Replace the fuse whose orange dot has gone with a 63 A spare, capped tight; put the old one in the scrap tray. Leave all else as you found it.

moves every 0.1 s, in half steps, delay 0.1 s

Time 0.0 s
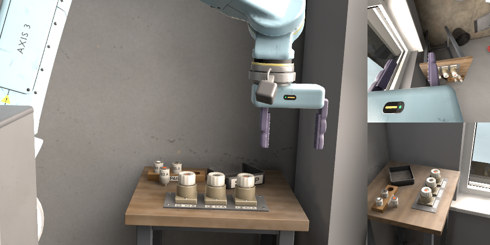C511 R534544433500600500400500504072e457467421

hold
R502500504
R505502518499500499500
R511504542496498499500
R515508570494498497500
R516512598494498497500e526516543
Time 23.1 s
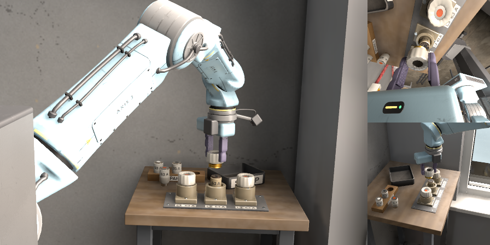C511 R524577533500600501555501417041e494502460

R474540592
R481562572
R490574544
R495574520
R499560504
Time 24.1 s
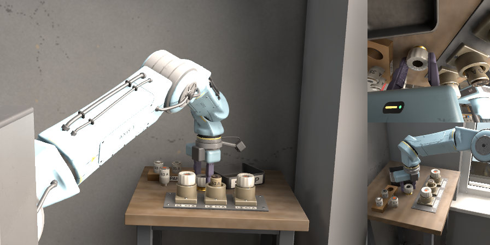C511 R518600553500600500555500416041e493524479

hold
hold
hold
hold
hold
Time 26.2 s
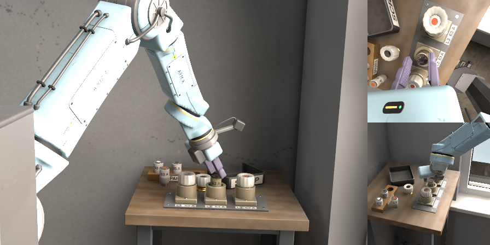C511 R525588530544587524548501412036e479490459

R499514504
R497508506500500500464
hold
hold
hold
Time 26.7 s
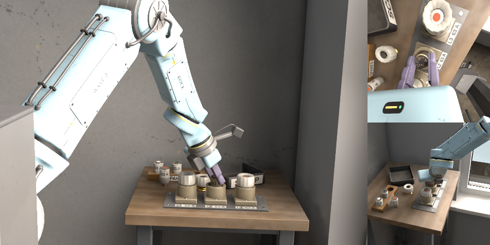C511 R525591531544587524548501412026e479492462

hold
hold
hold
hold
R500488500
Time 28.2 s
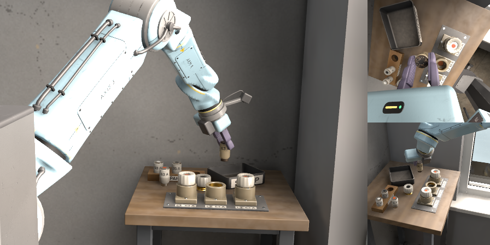C511 R533572550543587525551500414026e484498466

R537510587501494499500
R534524579501494499500
R532540575
R523544555501496499500
R511532529
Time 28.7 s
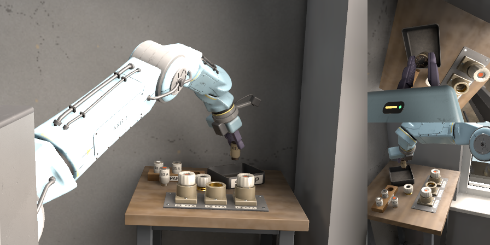C511 R541579570542587527554500416026e488519480

R505514510
R502506504500500500500
hold
R500500500
hold
R500506500
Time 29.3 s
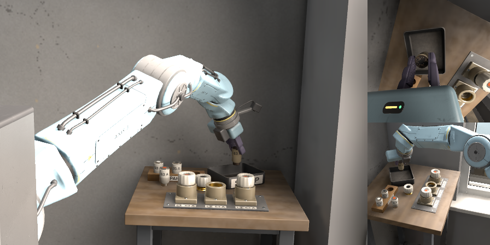C511 R542583572542587528555500416026e488526484

R500518500
R501534499
R503548500
R501544501
R500532500
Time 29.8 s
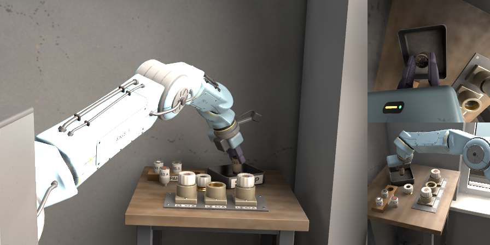C511 R542592572542587527555500416026e489529485

R499516499
R500508500500500500510
hold
hold
R500500500
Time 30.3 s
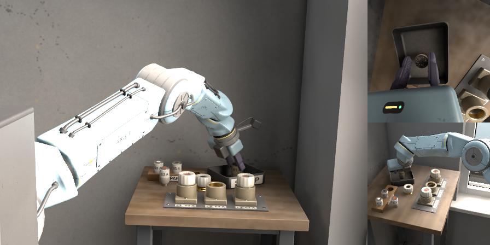C511 R542594572542587527555500416036e489530485

hold
hold
R501500496
R503494494
R504478496
R500460497
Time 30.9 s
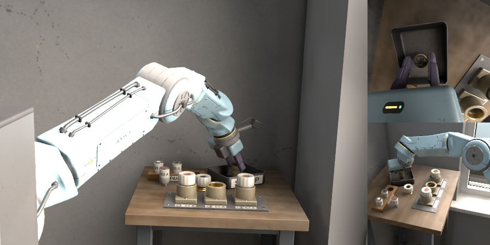C511 R543593571542587527555500416036e490529484

R484446494497500503500
R466444490495500509500
R437460486491500516500e488462489
R417482482486500522500e487466491
R401494478483500525500e481468494
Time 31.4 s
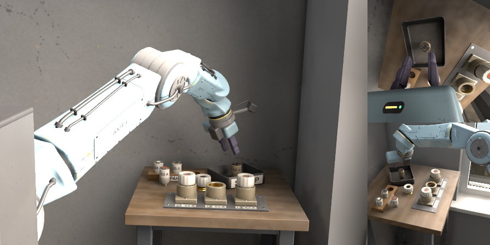C511 R533581569534591523555500416036e486519481

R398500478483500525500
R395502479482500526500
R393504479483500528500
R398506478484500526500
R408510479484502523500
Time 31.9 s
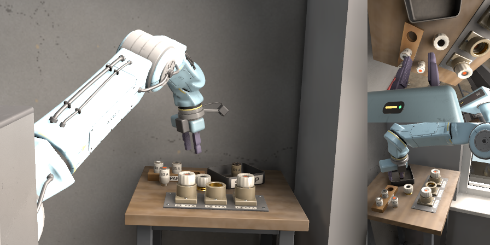C511 R505581563512599508555501417036e481513481

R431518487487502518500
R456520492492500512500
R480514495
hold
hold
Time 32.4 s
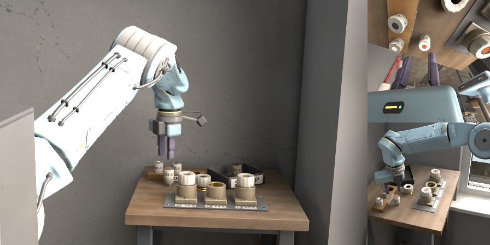C511 R492585560500600500555500416036e479512482

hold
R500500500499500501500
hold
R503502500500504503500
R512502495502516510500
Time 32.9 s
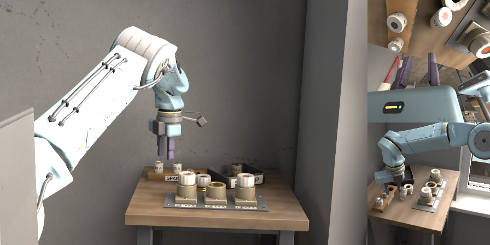C511 R492585560500600500555500416036e479513482

R522502490502528518500
R530502487501538528500
R536502487500546535500
R540502485498550538500
R539500487495552539500
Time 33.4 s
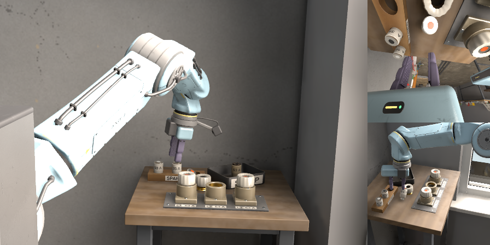C511 R500585557477597505523510403036e491518478

R538498488491548537500
R536500490489544536500
R526514492490534529500
R512530495493522520500
R493540502496510510500
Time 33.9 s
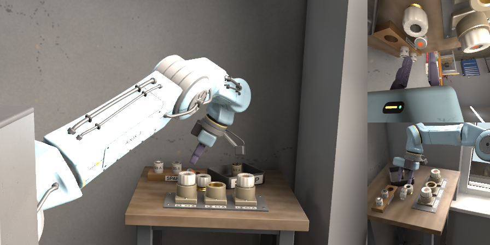C511 R509587554451587511482502402036e500529476

R485542505
R482532505
R488522505
R495512506
R497506506500500500464
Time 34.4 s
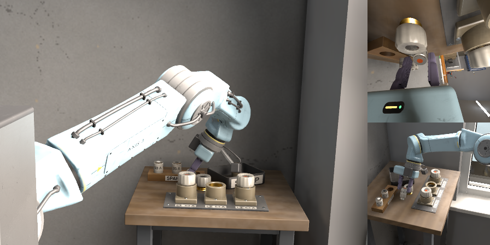C511 R505595555449585511479501402036e500531477

hold
hold
hold
hold
hold
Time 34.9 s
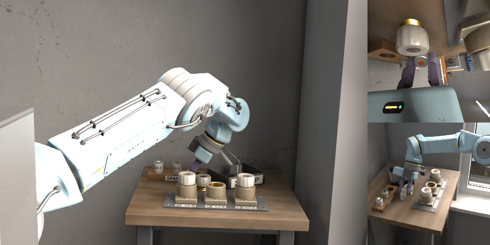C511 R505596556449585511479501402026e500532478

hold
hold
R501486501
R500470500
R500444500
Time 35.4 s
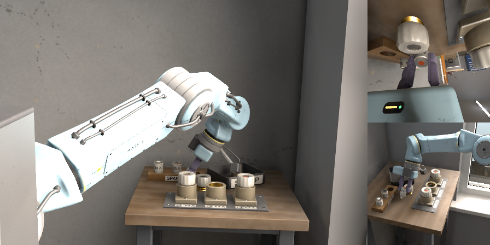C511 R505592556449585511479501402026e499530477

R500424497
R507418490500500494500
R513426477498500487500
R523450459493500478500
R534474447493500469500
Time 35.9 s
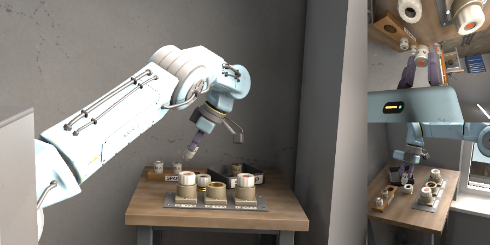C511 R508574551458590510480501402026e496517473

R538490440491500465500e490432454
R539496436491500462500
R538500437492500464500
R538502440491500465500
R531516450491500471500
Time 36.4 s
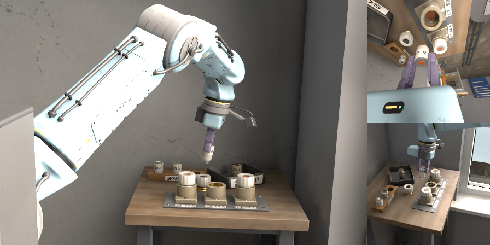C511 R518573535489599502480500402026e491501462

R521530465495500479500
R512534481498500487500
R505528494
R500518500
hold
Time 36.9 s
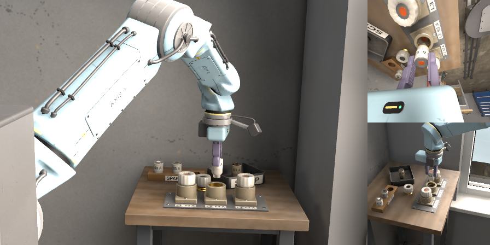C511 R522581530500600500479500402026e490499461

hold
R499504501
R497510500
R497520500
R500530500
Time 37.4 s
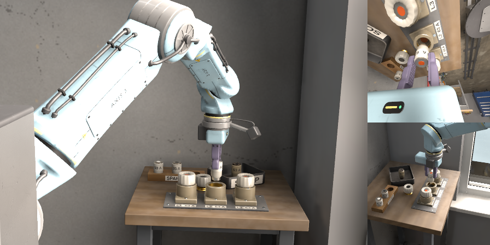C511 R521583530500600500480500402026e491499461

R501534501
R500532500
R500524500
R500518500
R500514500
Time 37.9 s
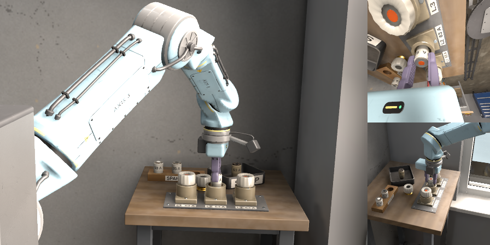C511 R521590530500600500479500402026e492502463

R500508500500500500510
R500504500
hold
hold
hold
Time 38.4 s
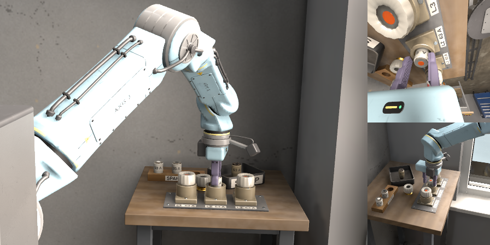C511 R521592530500600500479500402036e493503463

hold
R500498497
R498494493
R498478493
R499462499500498500516
R498454509500488500500
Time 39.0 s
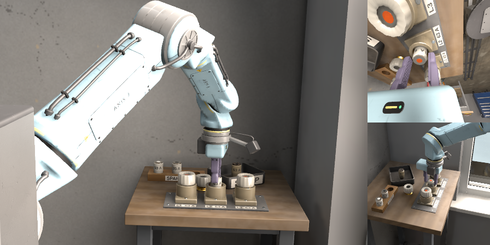C511 R521587529500600500480500402036e492500461

R497458521500476500500
R494474546500454500500
R494492567499434499500
R494514581499424499500
R496526577500426500500
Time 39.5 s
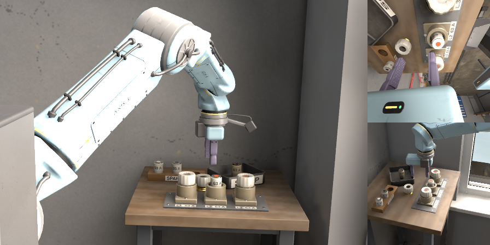C511 R519582543500600500527500404052e491508469

R496528558500444500500
R498524538500464500500
R498512520500482500500
R500504506
hold
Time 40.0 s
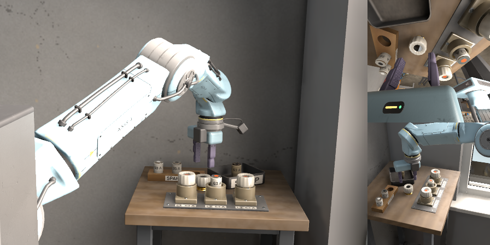C511 R519587552500600500555500416052e491518477

hold
R500510503
R499524504
R499542501
R500552500
R500544500
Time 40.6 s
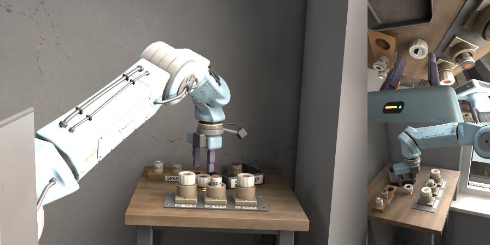C511 R519594552500600500555500416052e493521478

R499528501
R497514503
R497506506
hold
hold
